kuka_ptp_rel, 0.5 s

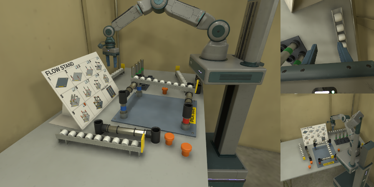R joints 20 62 22 64 -24 57 -56, 710 -111 902, 0 -1 -100, 87 -50 1, 50. Torso joints 591. Base. Camera 487 1030 1227, 2 -90 -43, -100 -2 0

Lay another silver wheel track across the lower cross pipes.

PTP_REL {A1 -0.38, A2 9.97, A3 1.96, A4 -20.40, A5 -0.81, A6 10.08, A7 -14.81}
